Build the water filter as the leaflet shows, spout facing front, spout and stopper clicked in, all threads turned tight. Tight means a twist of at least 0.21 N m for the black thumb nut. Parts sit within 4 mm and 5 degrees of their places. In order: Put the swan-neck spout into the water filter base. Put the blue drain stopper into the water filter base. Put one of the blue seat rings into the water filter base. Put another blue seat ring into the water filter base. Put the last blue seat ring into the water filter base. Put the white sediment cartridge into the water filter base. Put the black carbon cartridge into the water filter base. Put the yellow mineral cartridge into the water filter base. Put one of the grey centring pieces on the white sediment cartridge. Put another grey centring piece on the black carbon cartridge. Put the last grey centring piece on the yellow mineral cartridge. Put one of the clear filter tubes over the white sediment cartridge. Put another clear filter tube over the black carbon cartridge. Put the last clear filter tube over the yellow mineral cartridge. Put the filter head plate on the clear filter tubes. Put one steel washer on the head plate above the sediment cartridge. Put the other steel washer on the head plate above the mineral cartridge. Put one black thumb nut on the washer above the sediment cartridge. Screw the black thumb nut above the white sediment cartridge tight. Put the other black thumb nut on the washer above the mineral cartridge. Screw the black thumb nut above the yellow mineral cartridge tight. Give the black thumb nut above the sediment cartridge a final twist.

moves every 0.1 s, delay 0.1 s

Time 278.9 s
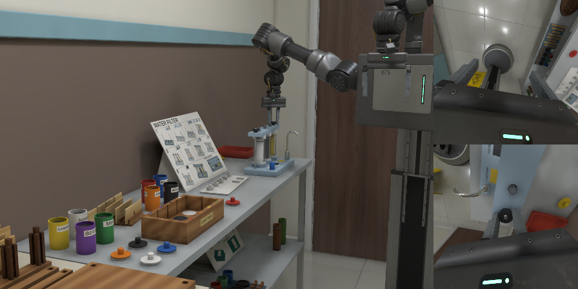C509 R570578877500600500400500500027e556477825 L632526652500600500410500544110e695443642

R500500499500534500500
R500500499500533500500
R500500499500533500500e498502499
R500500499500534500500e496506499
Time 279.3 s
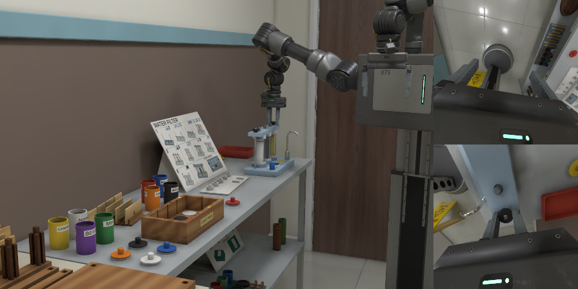C509 R570578877500600500412500548027e557477825 L632526652500600500410500544110e695443642

R500500499500534500500
R500500499500534500500
R500500499500534500500e499501499
R500500499500533500500e497505499
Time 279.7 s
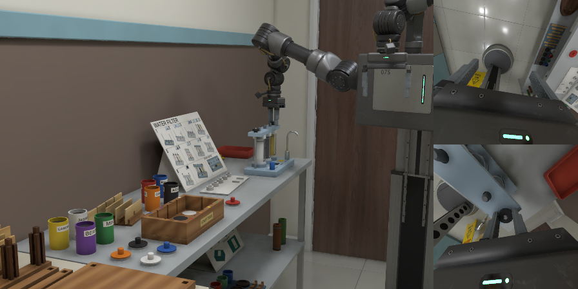C509 R570578877500600500446500584027e556478825 L632526652500600500410500544110e695443642

R500500500500533500500
R500500500500534500500
R500501500500534500500
R500501500500534500500
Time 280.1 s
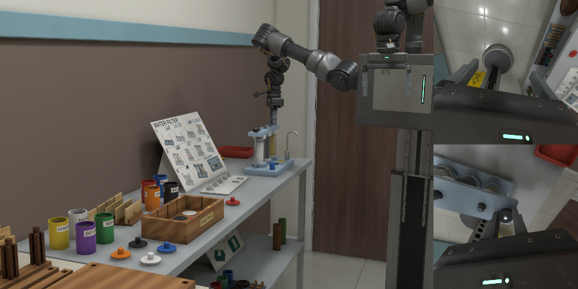C509 R570578877500600500493500600027e556478825 L632526651500600500410500544110e695443642

R500501500500534500500
R499501500500532500500
R499501500500520500500
hold
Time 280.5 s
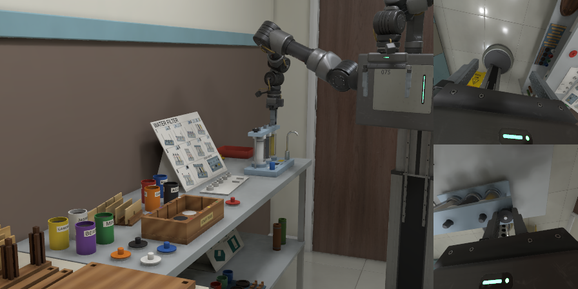C509 R570578877500600500538500592027e558475825 L632526651500600500410500544110e695443642

hold
hold
R500501500500500500510
R500501500500500500509
hold
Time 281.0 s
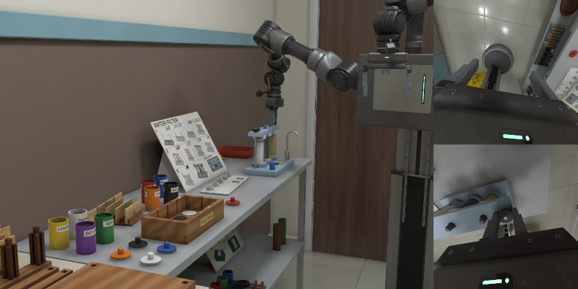C509 R570578877500600500541500591032e558475825 L632526651500600500410500544110e695443642

hold
R500499500500489500500
R500499500500471500500
R500500500500458500500
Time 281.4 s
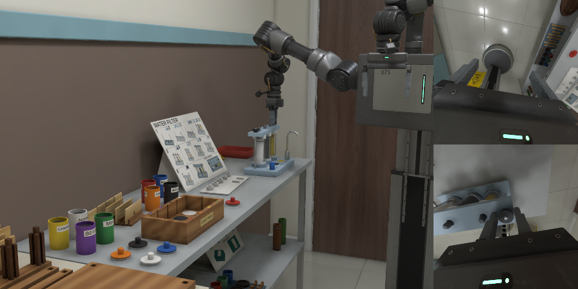C509 R570578877500600500530500595036e558475825 L632526652500600500410500544110e695443642

R500500500500453500500
R500500500500453500500
R500500500500453500500
R501500500500453500500
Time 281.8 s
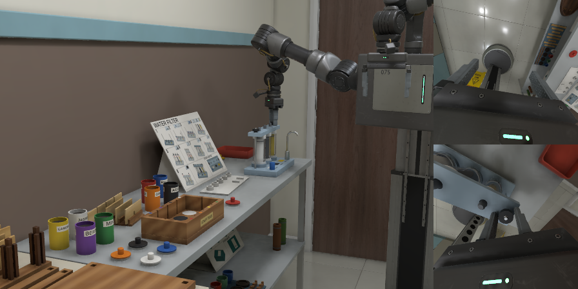C509 R570578877500600500463500593036e555479824 L631526652500600500410500544110e695443642

R501500500500453500500
R500500500500453500500
R500500500500453500500
R500500500500454500500
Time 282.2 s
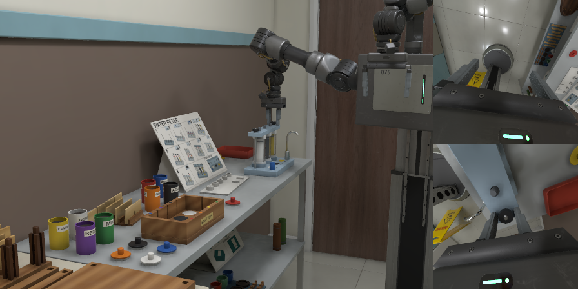C509 R570578877500600500412500547036e553482824 L632526652500600500410500544110e695443642

R500500500500453500500
R501499500500463500500
R501499500500482500500
R500500500
